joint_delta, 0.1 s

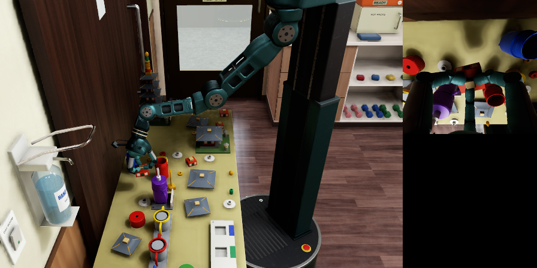R joints 18 39 47 33 -62 123, 621 -123 829, 1 0 -100, -87 -49 -1, 18, tips 0 -17 135, 14 8 136, -15 9 136. Torso joints 716. Base. Camera 951 1019 1808, -39 -72 -57, -88 48 -1

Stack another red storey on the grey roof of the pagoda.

R506490532498475503486t500515489i478487480m522487480 B500500500
